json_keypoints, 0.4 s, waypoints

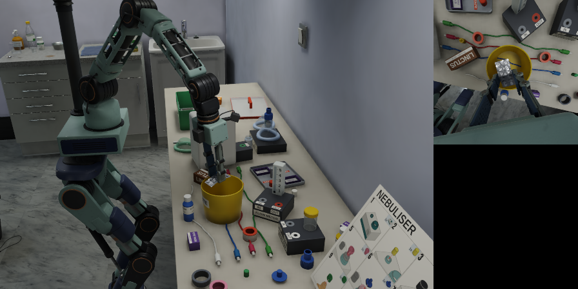R 428 -380 154, 10 6 -99, 52 -85 0, 35. Base. Camera 362 -1514 793, 6 90 -43, 100 -7 -2
{"arm": {"points": [415.6, -388.0, 272.7, 413.2, -356.7, 153.6, 442.1, -404.0, 153.5]}, "base": [0.0, 0.0, 0.000]}

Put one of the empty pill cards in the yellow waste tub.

{"arm": {"points": [415.3, -392.6, 266.6, 415.5, -364.1, 147.3, 440.8, -408.2, 147.7]}}
